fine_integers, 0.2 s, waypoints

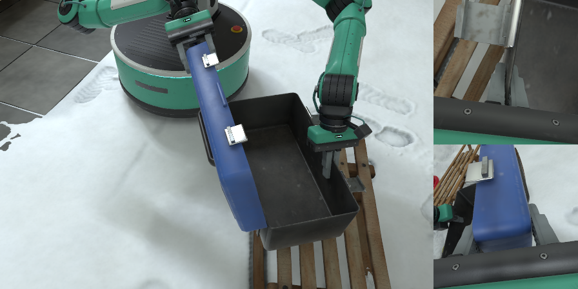R 546 334 566, 71 59 -38, 54 -81 -23, 55. L 577 688 361, 36 19 -91, 56 -83 4, 4. Camera 1179 626 1076, -61 -24 -75, -37 93 1
54590,33437,56571,-21991,-4886,-13527,5491,57712,68792,36074,-28620,-8896,-6253,397

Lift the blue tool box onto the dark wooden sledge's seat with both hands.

53896,40266,55222,-21238,-6212,-12777,4518,53174,75879,35172,-27932,-10595,-6440,0
